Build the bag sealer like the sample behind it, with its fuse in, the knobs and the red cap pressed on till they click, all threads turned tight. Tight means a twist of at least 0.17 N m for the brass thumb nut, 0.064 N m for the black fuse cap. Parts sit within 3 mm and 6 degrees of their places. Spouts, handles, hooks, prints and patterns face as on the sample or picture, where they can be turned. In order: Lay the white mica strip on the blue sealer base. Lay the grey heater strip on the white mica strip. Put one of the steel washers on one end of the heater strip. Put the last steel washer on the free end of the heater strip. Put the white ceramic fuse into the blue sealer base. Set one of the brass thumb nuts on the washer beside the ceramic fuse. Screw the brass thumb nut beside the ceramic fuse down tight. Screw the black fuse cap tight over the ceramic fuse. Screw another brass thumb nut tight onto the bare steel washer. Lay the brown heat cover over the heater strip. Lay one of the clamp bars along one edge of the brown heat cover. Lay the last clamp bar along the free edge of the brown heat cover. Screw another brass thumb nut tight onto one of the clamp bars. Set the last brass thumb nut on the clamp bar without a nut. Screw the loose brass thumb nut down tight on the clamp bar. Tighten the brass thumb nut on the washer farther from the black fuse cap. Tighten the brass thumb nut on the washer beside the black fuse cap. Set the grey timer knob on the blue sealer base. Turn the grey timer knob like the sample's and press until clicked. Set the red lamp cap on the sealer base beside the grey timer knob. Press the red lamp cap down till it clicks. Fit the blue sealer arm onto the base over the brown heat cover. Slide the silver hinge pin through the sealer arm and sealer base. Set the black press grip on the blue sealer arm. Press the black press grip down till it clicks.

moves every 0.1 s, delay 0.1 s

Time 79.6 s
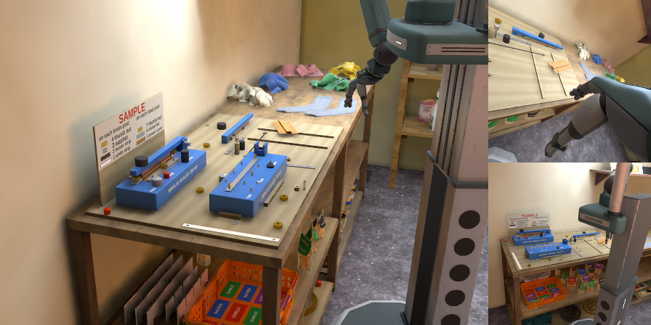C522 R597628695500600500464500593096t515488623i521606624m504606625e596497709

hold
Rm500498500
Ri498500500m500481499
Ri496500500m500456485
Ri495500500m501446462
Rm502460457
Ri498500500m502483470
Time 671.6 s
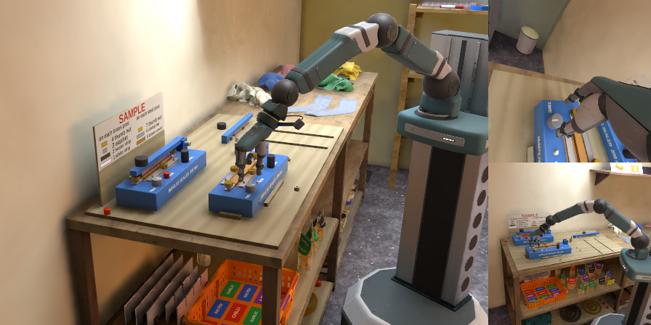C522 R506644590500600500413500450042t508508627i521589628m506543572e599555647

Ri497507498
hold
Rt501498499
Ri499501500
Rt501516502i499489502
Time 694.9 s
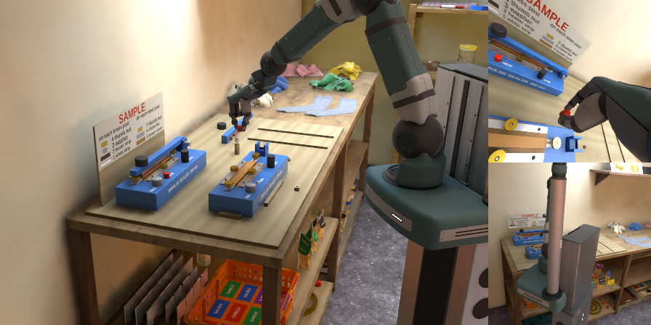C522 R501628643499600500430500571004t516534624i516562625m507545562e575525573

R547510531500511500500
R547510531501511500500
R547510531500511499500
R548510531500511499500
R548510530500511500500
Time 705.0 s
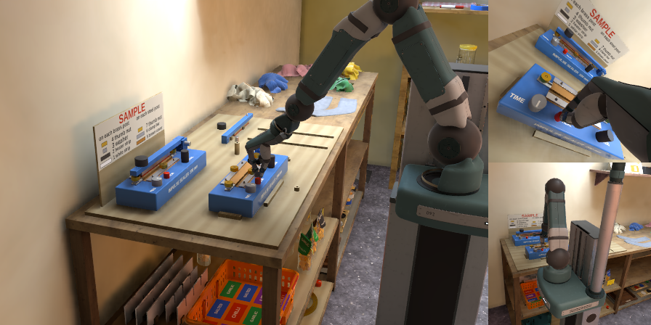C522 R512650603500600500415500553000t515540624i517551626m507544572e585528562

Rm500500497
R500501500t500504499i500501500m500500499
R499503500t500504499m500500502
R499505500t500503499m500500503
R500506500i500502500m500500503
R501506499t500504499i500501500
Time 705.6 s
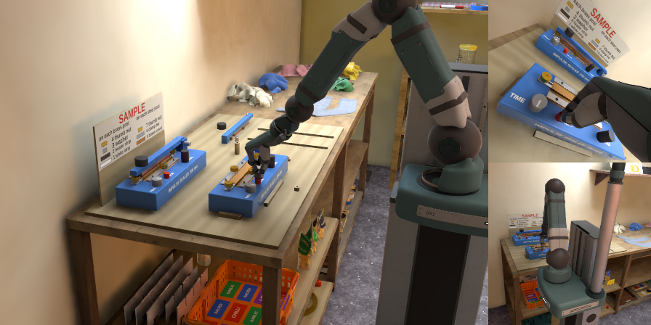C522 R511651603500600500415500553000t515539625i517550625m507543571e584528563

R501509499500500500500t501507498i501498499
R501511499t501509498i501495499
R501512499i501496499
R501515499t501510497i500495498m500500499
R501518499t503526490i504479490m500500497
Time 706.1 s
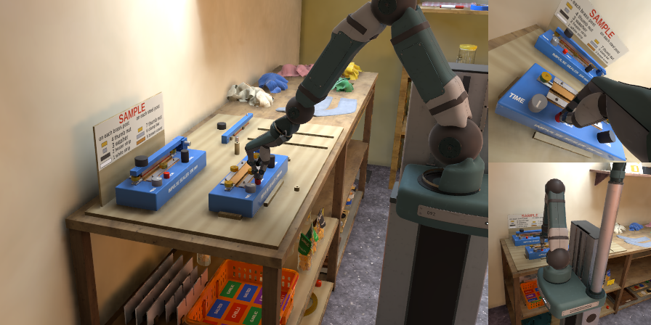C522 R511651604499600501415499553000t515539625i517550625m507543573e583529563

R501520499t504531486i505474486
R498501501500500500500t506541477i508464476m500500497
Rm500500497
Rm500500497
Ri507467478m500500497
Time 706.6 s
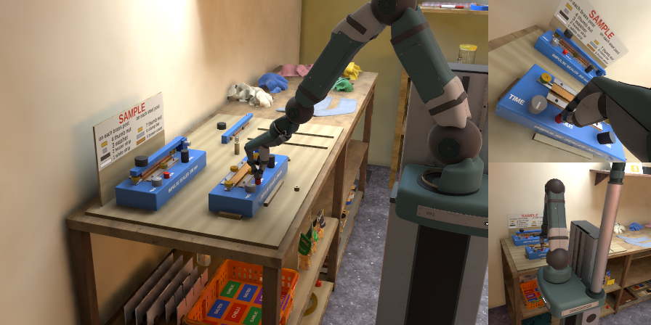C522 R510651603499600501415498553000t512540625i518546624m507544569e584529563

Rm500500497
Rt509540478m500500497
hold
Rt508538479i507470479m500501498
Rt507531484i506476485m500500497
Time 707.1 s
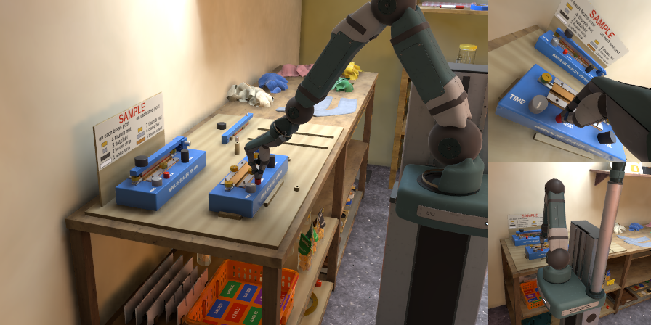C522 R511651603499600501415499553000t511541625i518545624m507544564e584529563

Rt505523490i504484491m500501497
R499498502t504515494i503492496m500501497
R499492501t506528487i506480488m500502499
R499483501t508539478i506468478m500501501
R500476500t509531482i504475483m500500502
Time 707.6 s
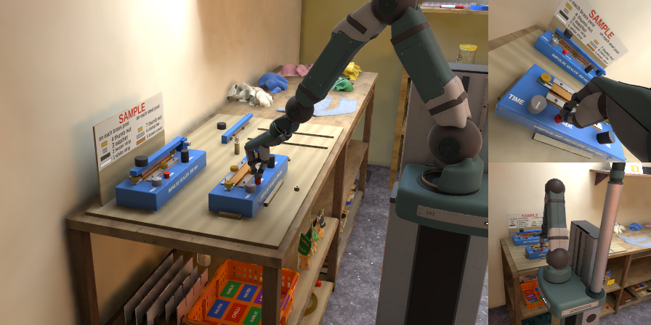C522 R510649604498600501415498553000t511547622i521542622m507545560e585528562

R500475500t509524486i505481487
R500478500t510520489i504486490
R500488500t510520489i504485489
R500496500
Rt509518490i503487491m500499500
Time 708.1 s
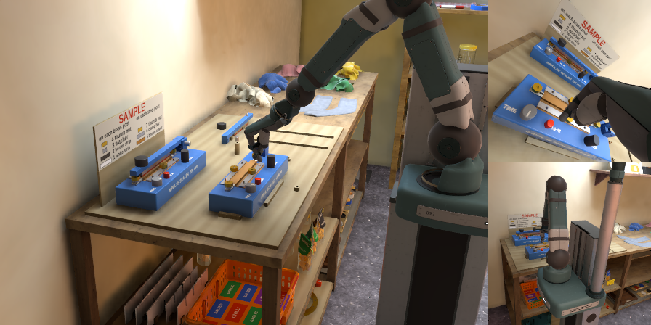C522 R510639604498600501415498553000t509557617i520534618m507546561e591524558

Rt508511494i502494496m500500499
Rt507504498i501500500m500501498
Rt506496501i500507504m500501498
Rt505489505i500513506m500500498
Rt505490505i500513505m500498502
Rm500498505
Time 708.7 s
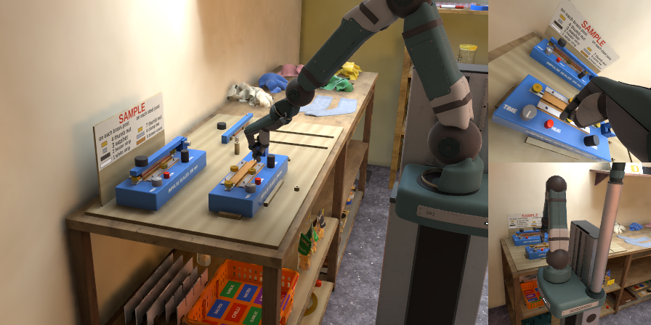C522 R510639604498600501415498553000t509552619i519539621m506547559e591524558

Rt504494503i501509503m500498506
Ri501508503m500499505
hold
Rt501493502i501507503m500500503
Rt502483505i500522507m499498512
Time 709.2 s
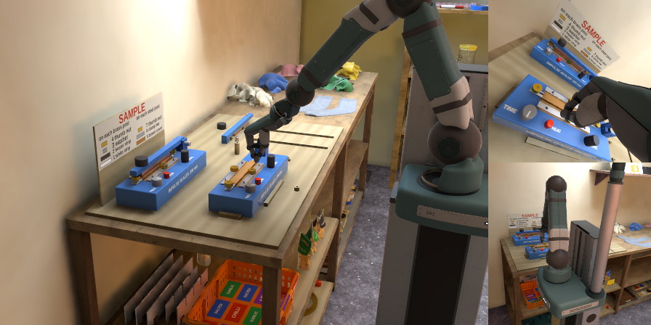C522 R510639604498600501415498553000t509549621i520544622m506544566e591524558

Rt500462506i503539506m498507535
Rt502454502i505550499m499542553
Rt503460498m500556543
Rt503471495i503522496m500546520
Rt502485496i501513496m502523502
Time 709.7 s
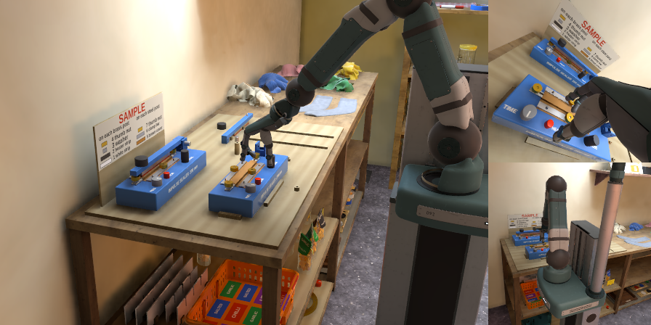C522 R510639604498600501415498553069t511502626i524594628m504578622e591524558

Rt502493498m501513500
Ri499505498
Rt501500500m501505500
hold
Rt501501501
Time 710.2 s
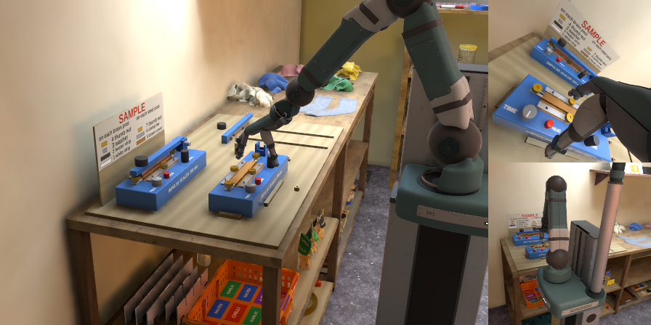C522 R510639604498600501415498553096t514487623i524602625m506606625e591524558

Ri500504499 B499500500
B495500500
B489500501
B483500501
B478500501
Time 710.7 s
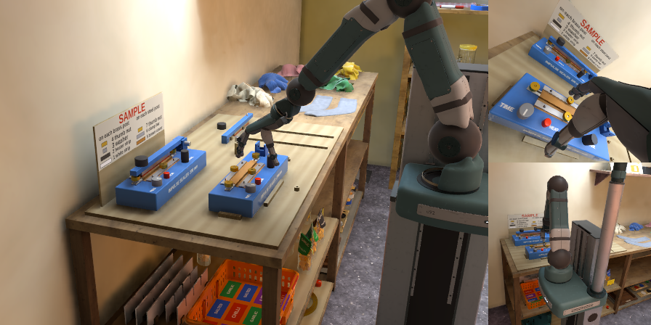C522 R511639606498600501415498553096t515488623i524606624m507606625e592524560

B472500501
B466500502
B461500502
B457500503
B452500503
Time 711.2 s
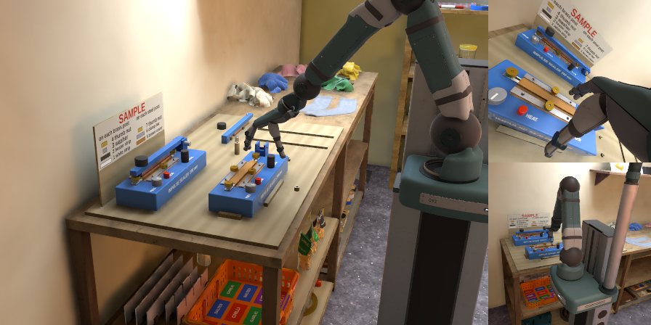C522 R517639622498600501415498552096t515488623i524606624m507606625e597524575

R500500499 B447500503
B443500503
B440500503
B437500503
B433500504
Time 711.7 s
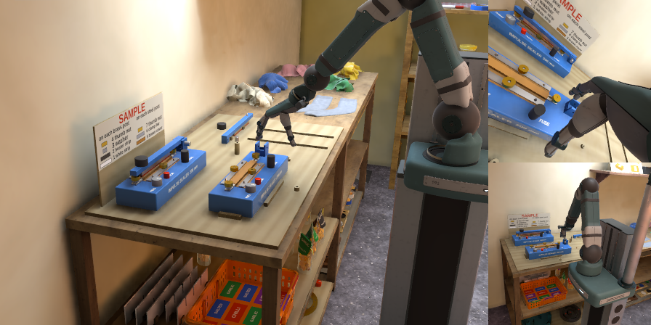C522 R527639648498600501414498551096t515488623i524606624m507606625e607524601

B430500504
B428500504
B427500504
B425499505
B425499504
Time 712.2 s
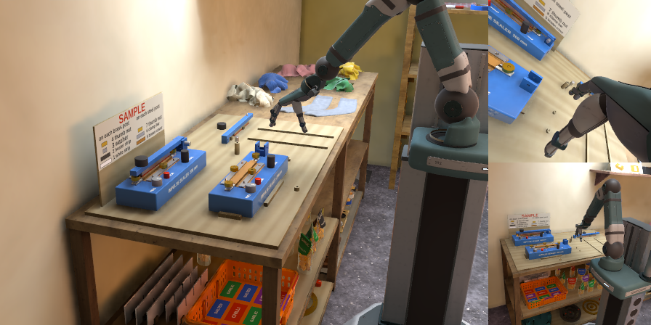C522 R539639682498600501413498550096t515488623i524606624m507606625e620524636

B423500503
B423500502
B425500504
B426500504
B427500504
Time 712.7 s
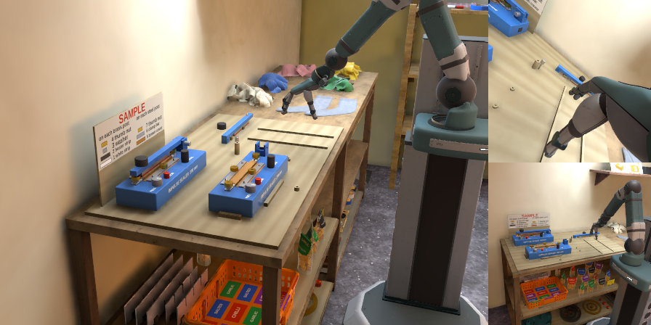C522 R552639718498600501413498549096t515488623i524606624m507606625e633524673

B428499504
B430499504
B433500502
B437500501
B440500503
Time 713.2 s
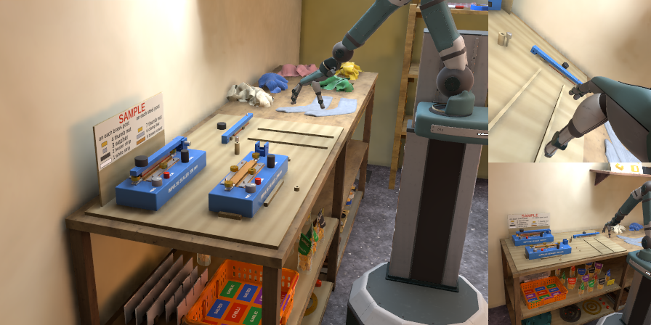C522 R563639752498600501412498548096t515488623i524606624m507606625e645524708

B444500504
B447500503
B451500503
B457500502
B462500502
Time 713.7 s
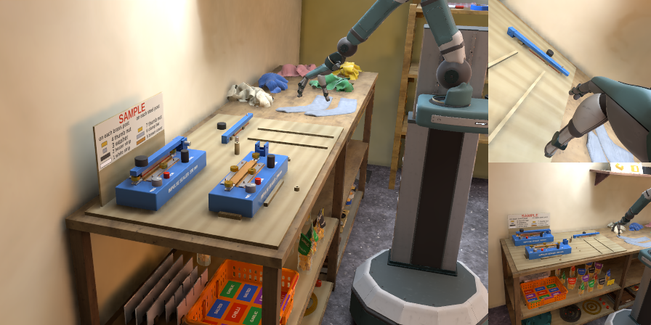C522 R571639778498600501412498547096t515488623i524606624m507606625e654524736

B467500502
B472500502
B478500501
B484500501
B490500500
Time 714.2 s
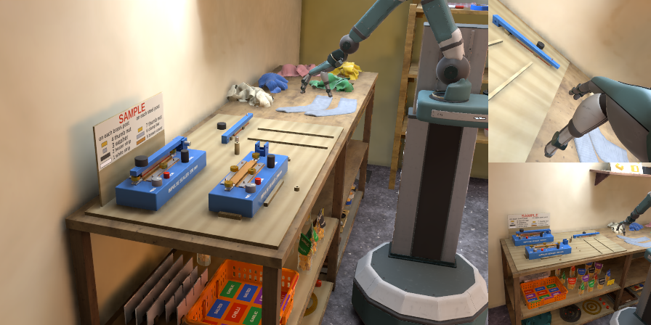C522 R576639792498600501411498546096t515488623i524606624m507606625e659524752

B495500500
hold
hold
R488502495500499500500t500505501i500495501m500496500
R476505491499497500500t500514501i500485501m500488500
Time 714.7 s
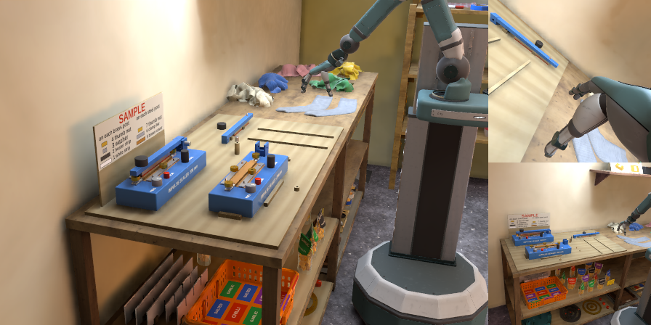C522 R576639793498600501411498546096t515488623i524606624m507606625e660524754

R469507489499497500500t500514501i500486500m500488500
R468507488499497501500t500511501i500489500m500488500
R468506488499497501500t500506501i500488500m500488500
R467506488498498501500t500501498i500487500m500488500
R467507487498498501500t500501498i500488500m500488500
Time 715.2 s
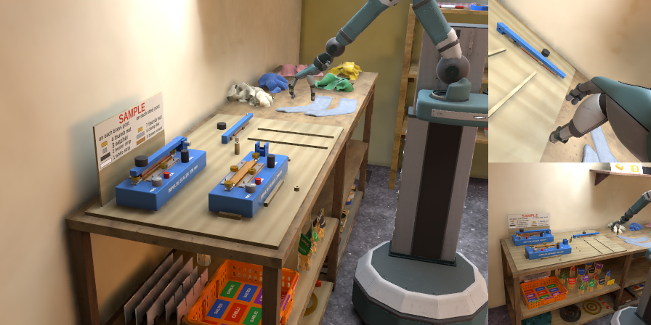C522 R559642788498600498409499541065t516505626i524584625m507587625e650529756

R468507487499498501500t500507499i500489500m500488500
R468507487499497501500t500511500i500495500m500490500
R468507488499498501500t500511500i500496500m500495500
R467507488499498501500t500511500m500497500
R468506488499498501500t500502500i500497500m500498500
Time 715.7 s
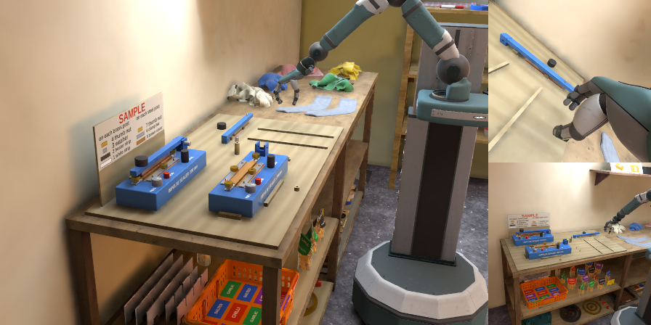C522 R542646782497600495407499537041t515515625i524571625m506572625e638537756

R468506487498498501500t501514498i499492499m500491498
R468506487t500504499i500498499m500498499
R468507488498499501500t501517496i499494498m500494498
R468507488t499498501i500505501m500505501
R468506488499499501500
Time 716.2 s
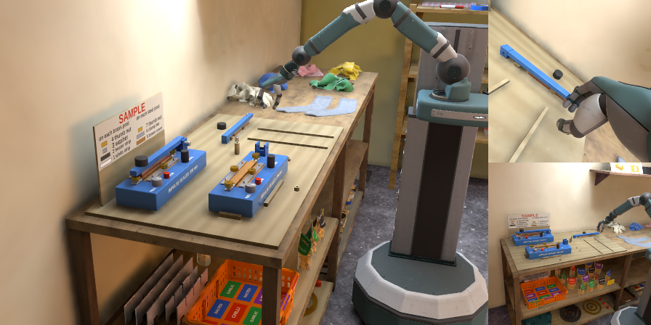C522 R525650775497600492406500535020t516530622i523565624m506566624e628547755

R468506488499499501500
R468507488499499501500
R468507488499499501500
R468507488499499501500
R468506488499499500500
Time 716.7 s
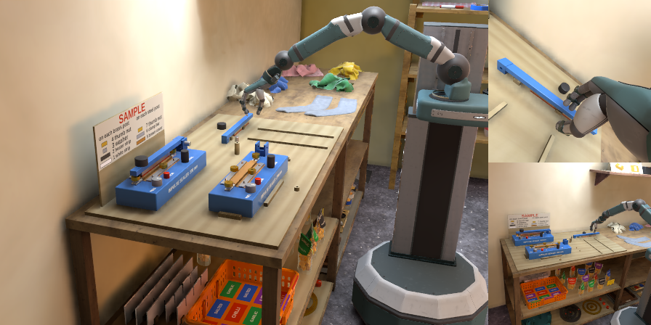C522 R508653769496599490405500533032t515523625i523571626m506571625e618561753

R470506489499500500500
R474506490499500501500
R484503493
hold
hold
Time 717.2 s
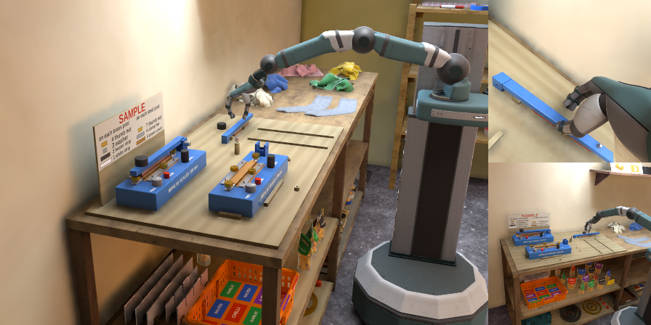C522 R495656764496599488405500532032t515523625i523571626m506571625e610579751

hold
hold
R500500500500500500500
R500505501
R500514501
R499518501
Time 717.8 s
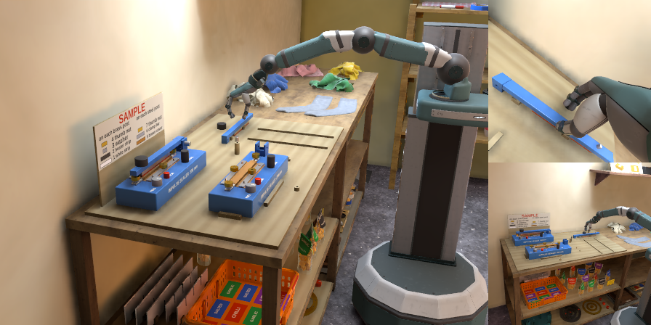C522 R496656764496599488405500532032t515523625i523571626m506571625e610579751

R499517500
R500514500
R501510500
R501506500
hold
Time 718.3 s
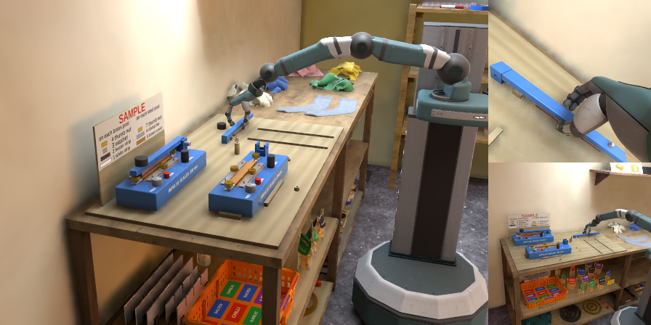C522 R495664764496599488405500532032t515523625i523571626m506571625e609584752

hold
R500500500t500506500i500494500m500496500
hold
Rt500506500i500494500m500496501
Rt500505500i500494500m500496501
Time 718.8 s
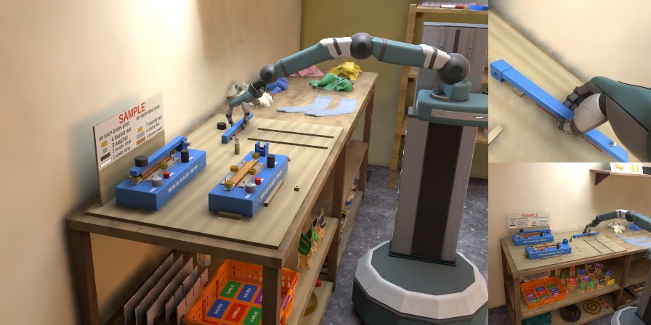C522 R495665764496599488405500532023t515528625i524566626m506568625e609584752

Rt500499500i500494500m500495500
Ri500499499m500494499
Rt500499499m500494499
Rm500497500
Rt501512497i499493499m500496498
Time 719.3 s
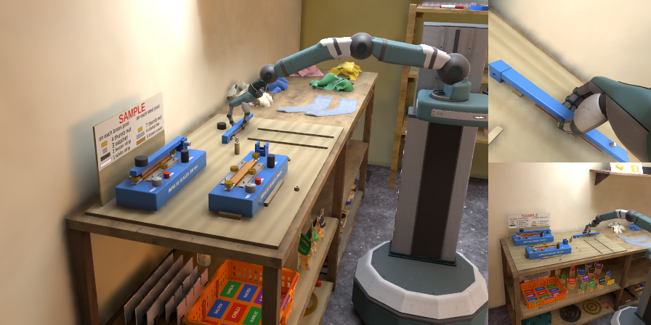C522 R495665764496599488405500532020t515527624i524563625m507562626e609584752

Rt502521494i499488497m499492496
Rt503528490i498486495m499489494
hold
Rt503526491i498487496m499489495
hold
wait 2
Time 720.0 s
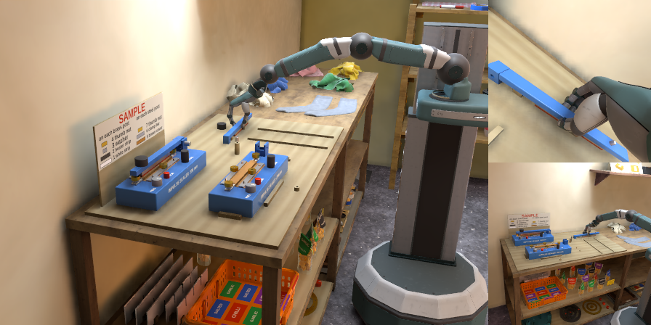C522 R495665764496599488405500532016t515529624i524560625m506561625e609584752

R500496500
R500493500
R500489500
R500486500
R500475500
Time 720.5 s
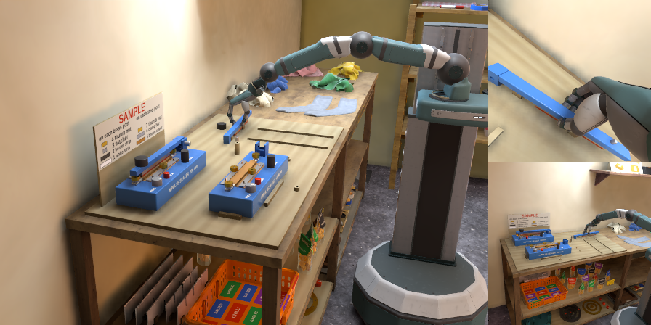C522 R495663764496599488405500532016t515530624i524560626m506561625e609583751

R500464500
R501456500
R501453500i497486495
R500452500
R500454500
